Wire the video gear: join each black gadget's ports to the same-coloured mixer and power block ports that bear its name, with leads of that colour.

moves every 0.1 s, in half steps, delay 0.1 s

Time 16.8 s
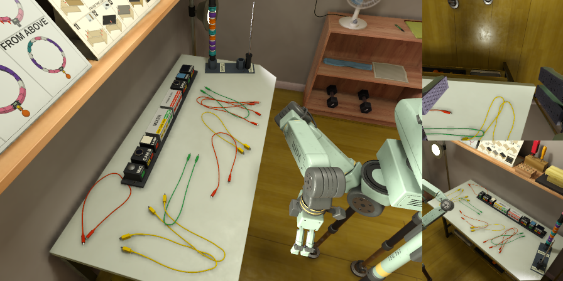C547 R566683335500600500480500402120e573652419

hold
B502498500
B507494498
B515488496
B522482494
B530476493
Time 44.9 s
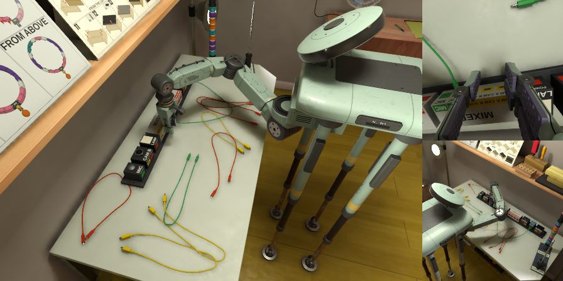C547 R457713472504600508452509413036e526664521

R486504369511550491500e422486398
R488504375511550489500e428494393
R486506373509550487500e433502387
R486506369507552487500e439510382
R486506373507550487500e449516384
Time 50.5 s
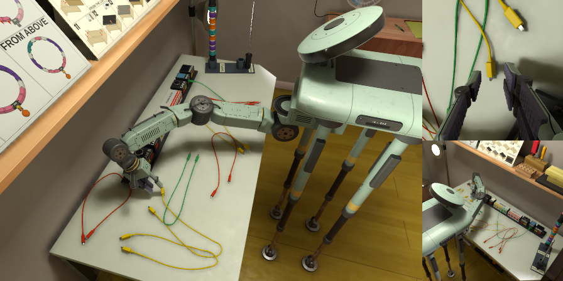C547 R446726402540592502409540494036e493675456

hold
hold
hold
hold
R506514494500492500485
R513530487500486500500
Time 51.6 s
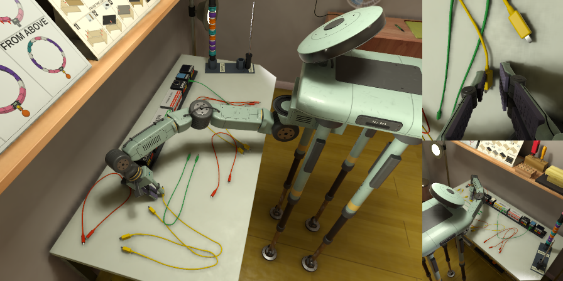C547 R448734400540591506410541486021e492677454

R516502503
R518504503
R518504503500500502500
R516506503499500508500
R512506501497500514500
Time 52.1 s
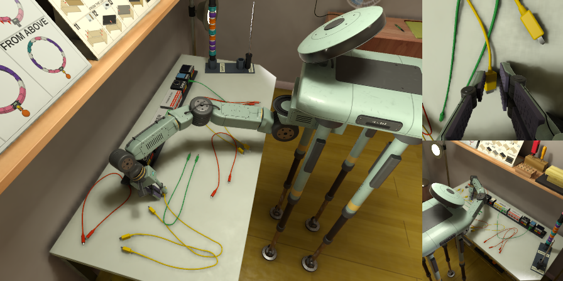C547 R452733400540592507410540486021e493676459

R510508501496500522500
R508508501494500533500
R506506504493502539500e519460563
R506506502493502537500
R504506500494500531500
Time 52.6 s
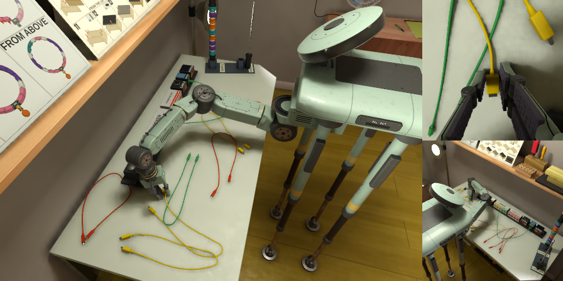C547 R454736401517598503403517485021e496670472

R504506500496500524500
R502504500497500512500
hold
R498502500500500500500
R500502500500500500479
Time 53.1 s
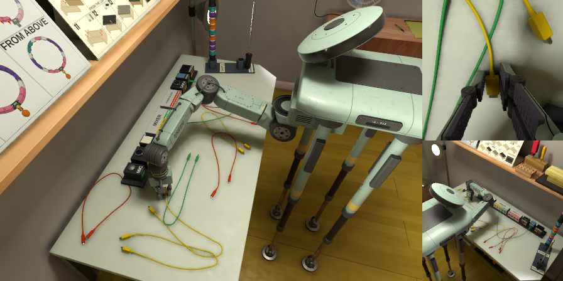C547 R455737401500600500401500484021e499665479

hold
hold
hold
hold
hold
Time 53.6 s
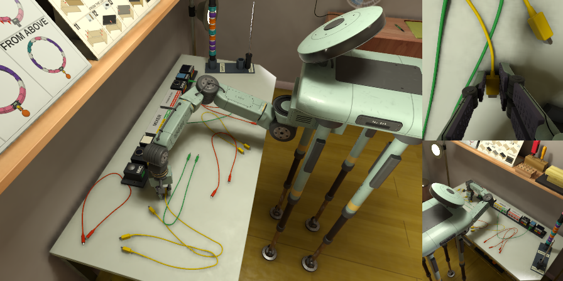C547 R455737401500600500401500484019e499666479

hold
hold
R500488500
R500472502500498500500
R498448502500488500500
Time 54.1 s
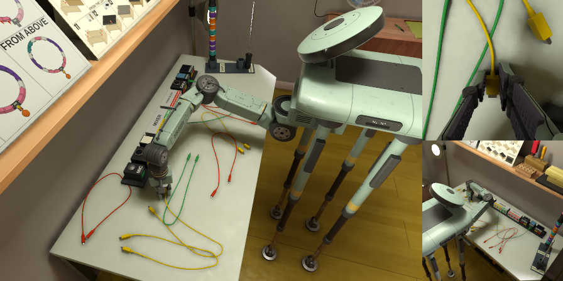C547 R455735401500600500401500484018e499665479

R498432504500474500500e502494504
R493420513500446500500e503498508
R486420527500422500500e505496512
R476442550502412500500e508500523
R467468569502410500500e509510533
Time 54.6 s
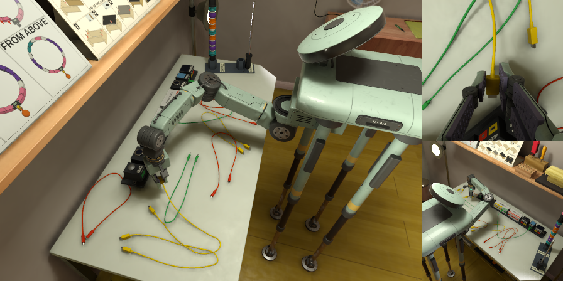C547 R453717405500600499417499444018e500663481

R464498581500406500500e508524546
R468518581500414500500e508532548
R476534576500436500500e510530547
R483544567502462500500
R492546557502484502500
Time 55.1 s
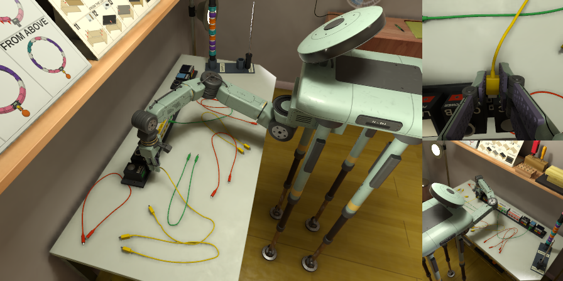C547 R445721426501600500474500403018e503670495

R497540544500494502500
R500530530
R500518520
R501508508
hold
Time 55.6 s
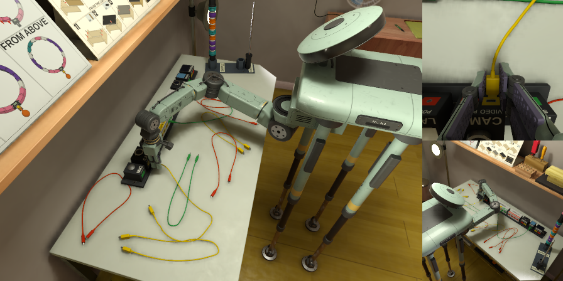C547 R445727434500600500477500403018e505674500

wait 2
R498500500
R494500500
R490500503
R490500503
R490500503
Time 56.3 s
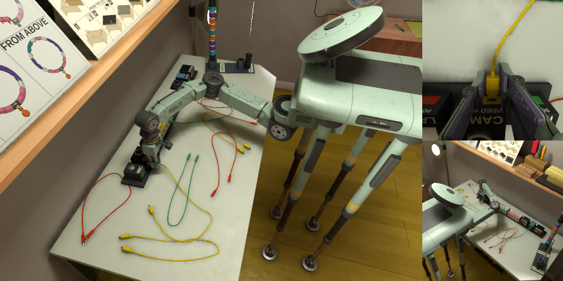C547 R443728434500600500477500403018e505675500

R490500503
R488502503
R488502503500500502500
R486502503
R484502503e498494494
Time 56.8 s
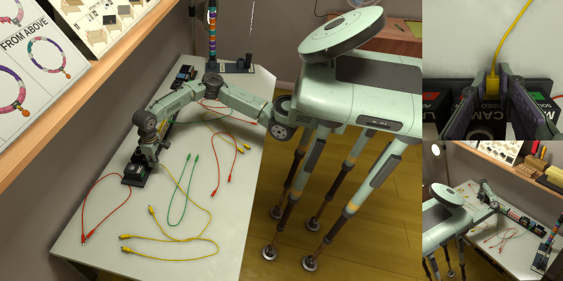C547 R442727434500600500477500403018e504675499

R480502504
R478502504
R498502500500500500500
R500502500502500502500
hold
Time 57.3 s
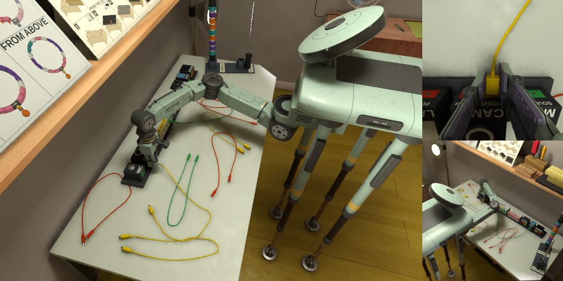C547 R441727435501600499477500403018e504674499

hold
R498502500500500500500
hold
hold
R496502498502500502500
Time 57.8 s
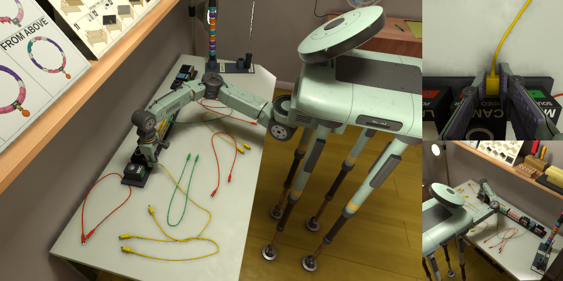C547 R441728435500600500477500403018e504674499

R492502499502500504500
R488500501
R484500501
R480500504
R478500504
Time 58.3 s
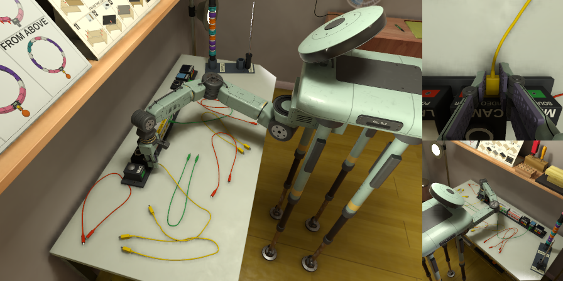C547 R441728435500600500476500403018e504674498

R474502504
R498502498500500502500
R500502498502500504500
R500502498
hold
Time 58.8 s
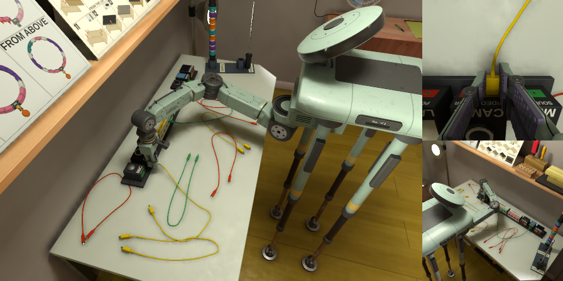C547 R441728435499600501476501403018e504675499

hold
hold
R500500498500500502500
R504500498
R504500498500500502500
hold
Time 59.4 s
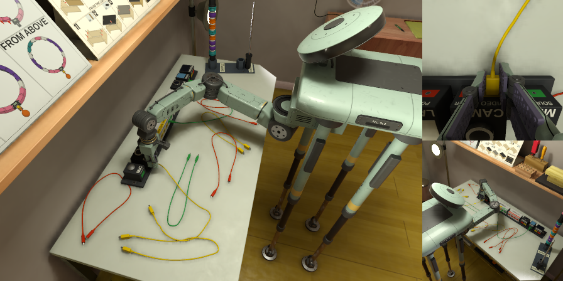C547 R441728435498600501476500403018e504675499

hold
R500500500500500500500
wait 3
R500500500500500500510
R500500500500500500504
hold
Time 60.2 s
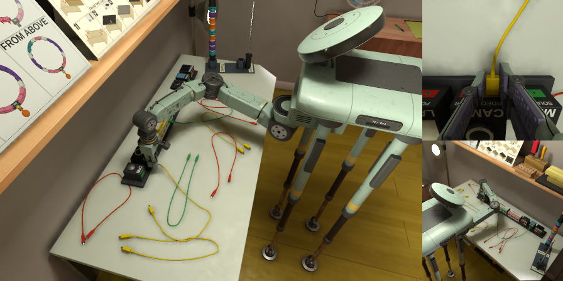C547 R441728435497600501476500403021e504675499

hold
R502498500
R506476498
R510448497
R514414497498500498500
R516392499e511448489
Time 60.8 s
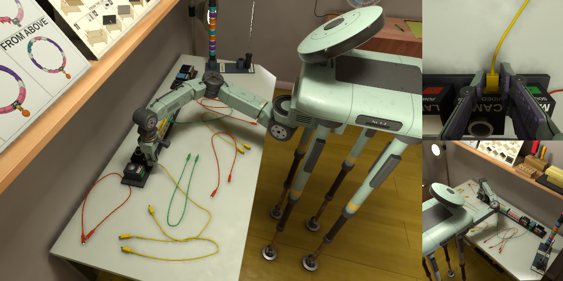C547 R442723434497600501476500403022e505672499

R512402497e511446485
R510422497
R506460498
R502484500
hold
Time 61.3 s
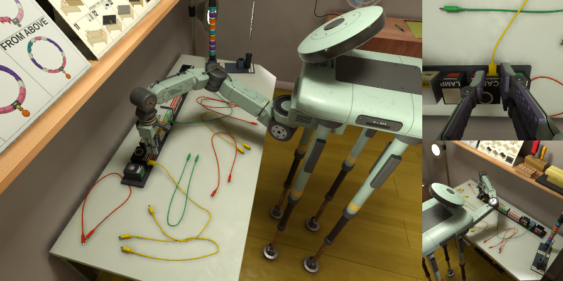C547 R445701434498600500476500403022e507662497

hold
hold
B494503500
B481510500
B467518500
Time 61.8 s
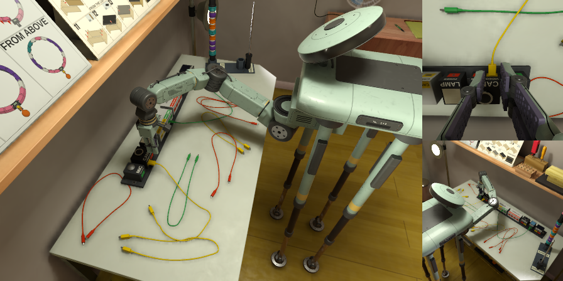C547 R446702433499600500476500403022e507662496

B456523500
B453525500
B457522500
B469517500
B484509500
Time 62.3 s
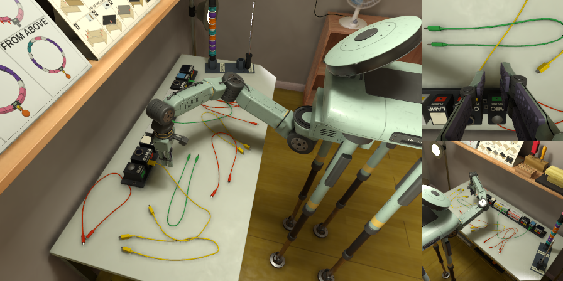C547 R463701415498600500476500403022e523662479

hold
hold
hold
hold
hold
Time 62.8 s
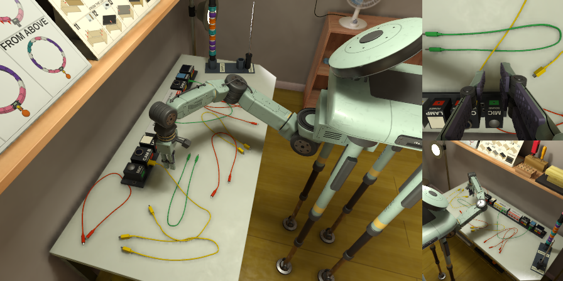C547 R464701413498600500476500403022e526662476

hold
R505502512500504500507
R510502527500514500500
R516504551500540500500
R523508568500568498500e540492555
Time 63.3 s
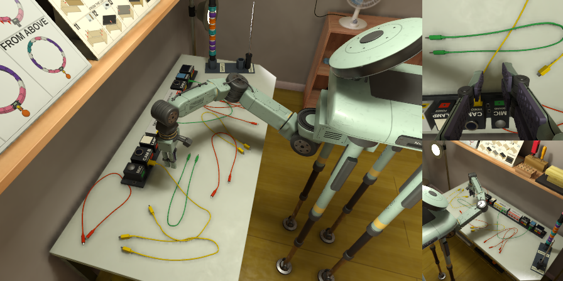C547 R466702417498600500469500405029e528662478

R528510582498588498500e553484562
R531510588498598500500e559482564
R531518590500602498500e561488562
R531530588500602498500e560490556
R526548574498600498500e552504550
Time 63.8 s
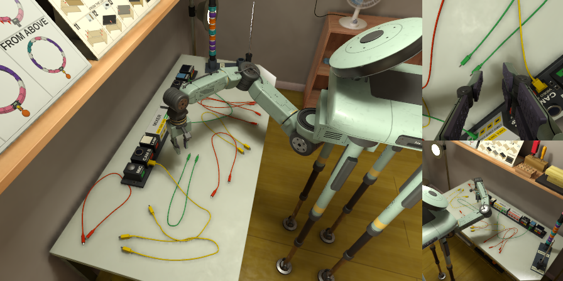C547 R473705439499600500409499458029e541659494

R520562557498596498500e534532546
R511568533500576498500e517540533
R505566516500554500500
R502548504500528500500
R500530500500510500500
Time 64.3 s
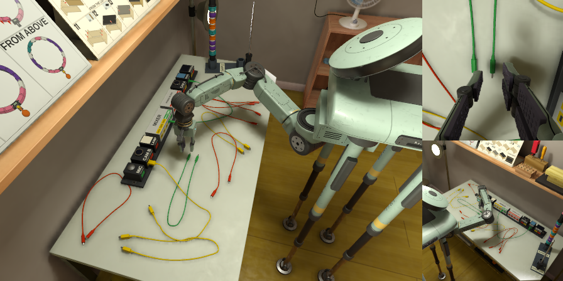C547 R477721449499600500403499524029e549665504

R500516500
hold
hold
hold
R498512498500500500492
R496528496
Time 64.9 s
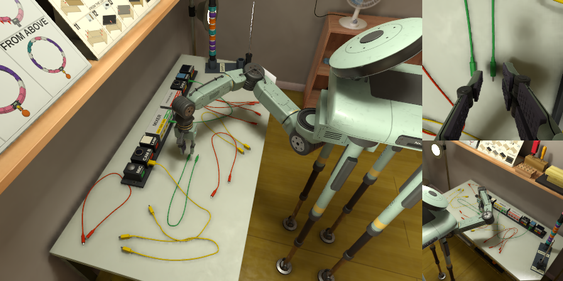C547 R477724449500600500403500526029e549667504

R496544494
R495552492e490520499
R498546494
R500534498
R500518500
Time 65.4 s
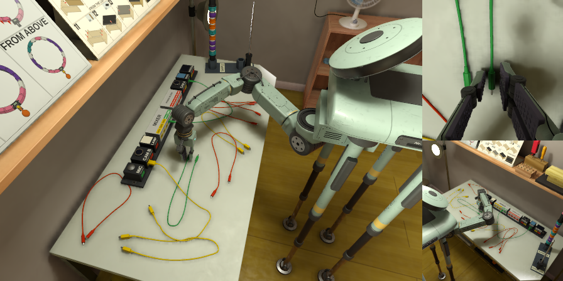C547 R476734448500600500403500526021e547671504

hold
hold
R500498502500500500478
hold
R500500500
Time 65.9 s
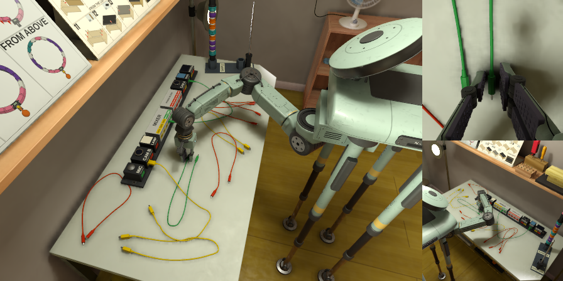C547 R476737448500600500403500526019e547673504

hold
hold
hold
hold
hold
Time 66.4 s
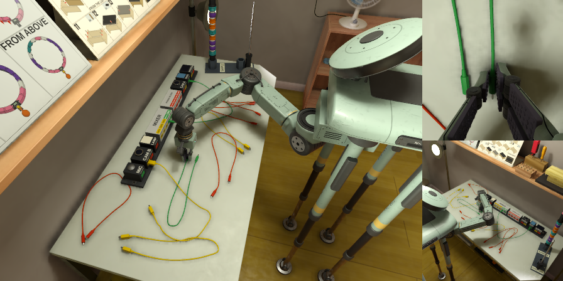C547 R476737448500600500403500526010e547672504

R500486500
R500466502500498500500
R498438506500486500500
R497418514500470500500e510466495
R491416539500444500500e514472501
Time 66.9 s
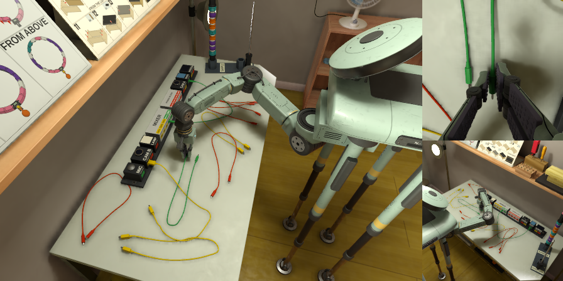C547 R476728449499600500402500520010e547670504

R485426567500420500500e517488509
R479452592500408500500e517510517
R474478604502406500500e517520519
R474496610502406500500e511526517
R474502610502406500500e509524513
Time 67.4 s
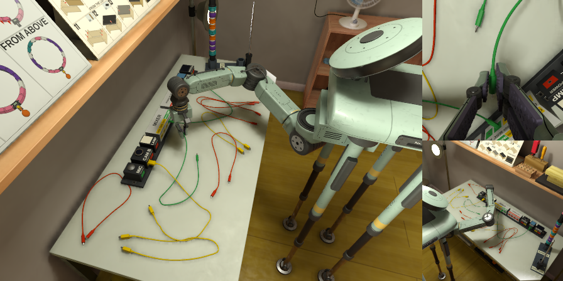C547 R471714469500600499414499449010e551669507

R472506610502406502500e505522510
R474512608502410502500e498522506
R476528600502428502500e498524506
R479542590502452502500e498526506
R486548573502476502500e498524506
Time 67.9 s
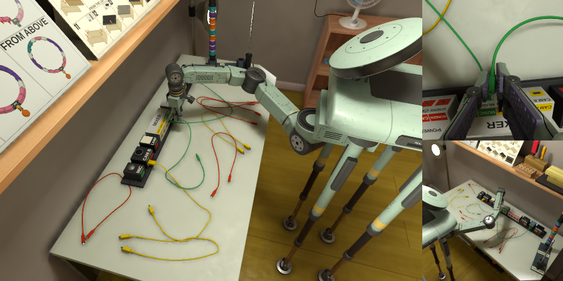C547 R465718496500600499470499405010e552675509

R494546559
R499536540
R500524524
R499512510
hold
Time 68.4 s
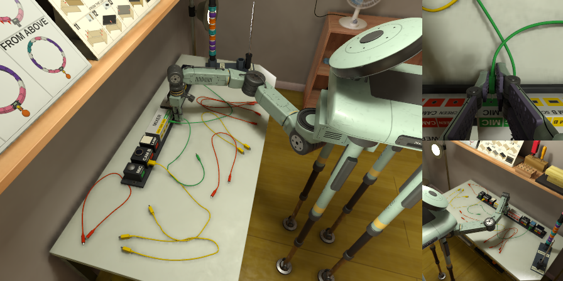C547 R464727508500600500476500403010e553680511

hold
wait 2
R496500500
R492500503
R490500503
R490500503
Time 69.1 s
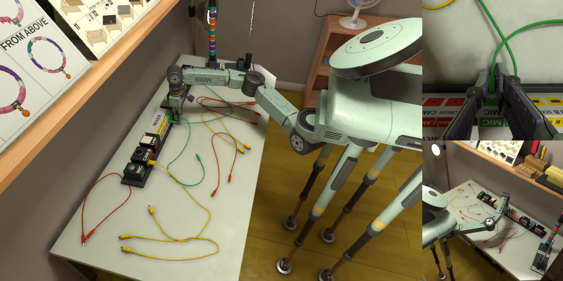C547 R463727508500600500476500403010e552681510

R490500503
R490500503
R490500503
R488500503
R486500503
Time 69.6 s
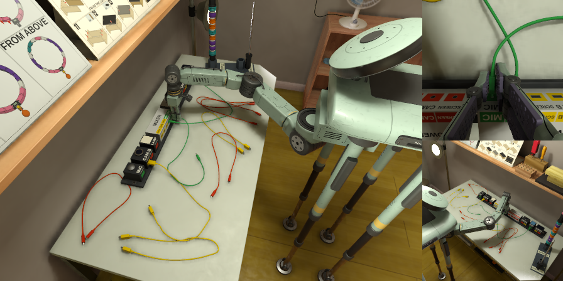C547 R461727509500600500476500403010e550681509

R486500503
R486500503
R484500503
R484500503
R484500503502500504500
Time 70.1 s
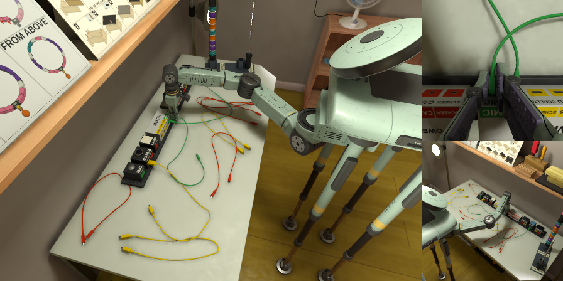C547 R459727510501600500477500403010e546681506

hold
R498502500500500502500
hold
hold
R498502500500500502500
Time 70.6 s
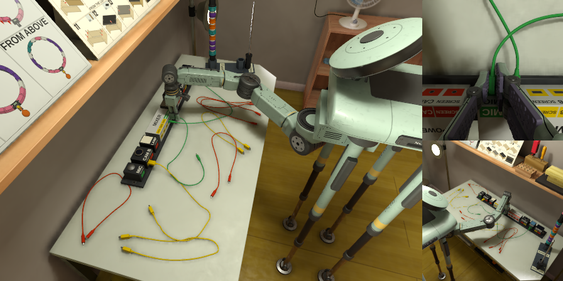C547 R459727510501600500477500403010e547681507

hold
hold
R500500498500500504500
R502500498
hold
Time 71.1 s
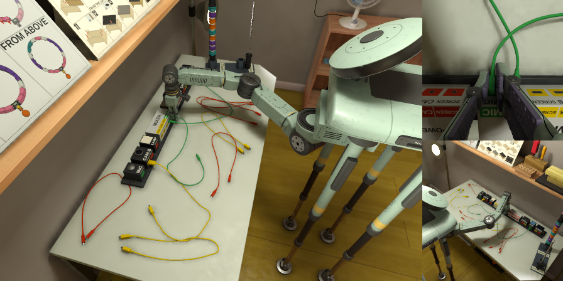C547 R459727510500600500477500403010e548681507

hold
R502498498500500498510
R502498498500500498506
R502500500500500500500
hold
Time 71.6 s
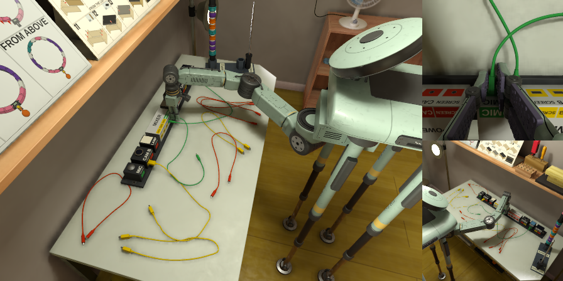C547 R459727509500600500477500403016e548681508

R500498500
R502482498
R508464493
R522444476500502500500
R535434453500506500513e527464510
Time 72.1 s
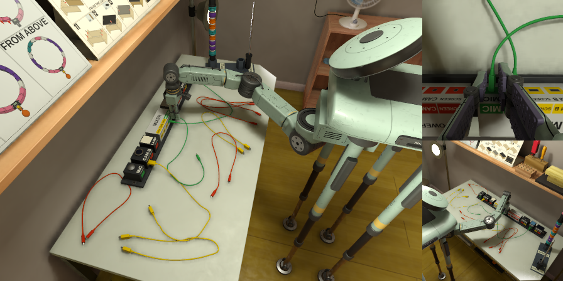C547 R460724509499600500477500403016e549680508

R544448424500522500500e531468514
R550470400498542500500e531482516
R553494386498554498500e525488512
R553504384498558498500
R553508382498558498500
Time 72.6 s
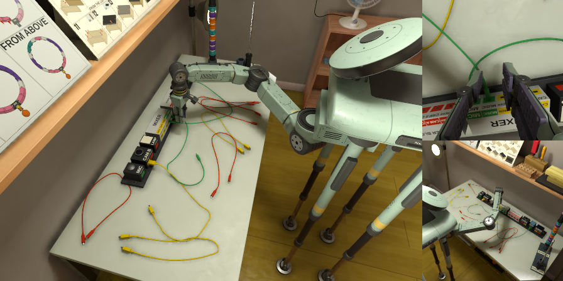C547 R471713489498600501453500412029e556673511

R551508384498558500500
R549512384498558500500e498484494
R550518388496556498500e491480489
R541528407496544498500
R531538427498534498500
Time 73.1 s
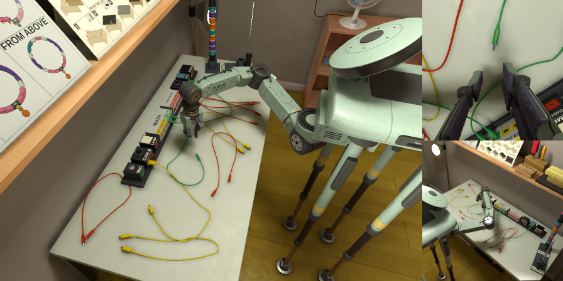C547 R484716459498600501416499446029e557670511

R517540457498518500500
R507534481
R502520496
hold
hold
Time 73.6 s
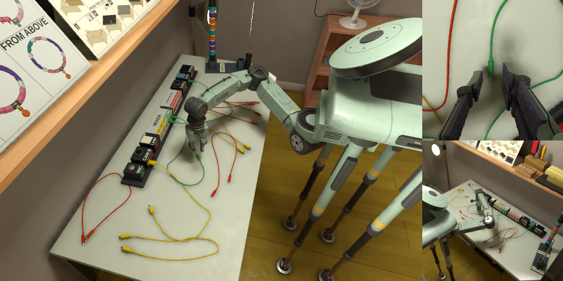C547 R488724448498600500408499460029e555672510

hold
R500514500500502498492
R502528496
R504544494500500498500
R506550494
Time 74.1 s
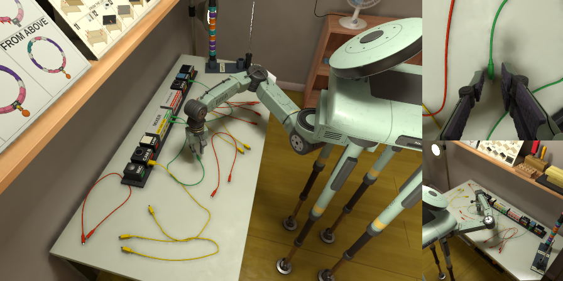C547 R489730448499600500408500460021e554674510

R504544496e498514502
R502532498
R500518500
hold
hold
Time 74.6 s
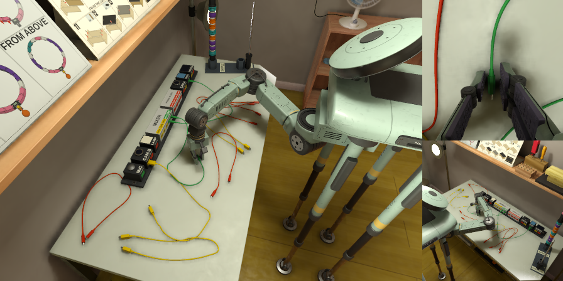C547 R489737447500600500408500460021e553677511

R500500500500500500478
hold
hold
hold
hold
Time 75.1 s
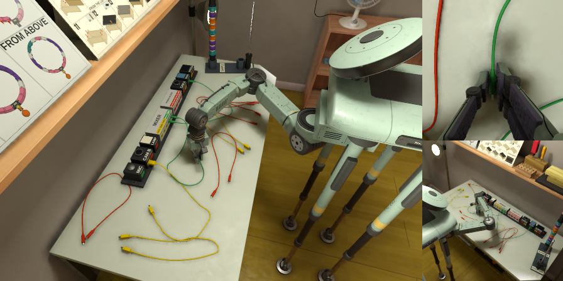C547 R489737447500600500408500460011e553677511

hold
hold
hold
R500482500
R500460500500498500500
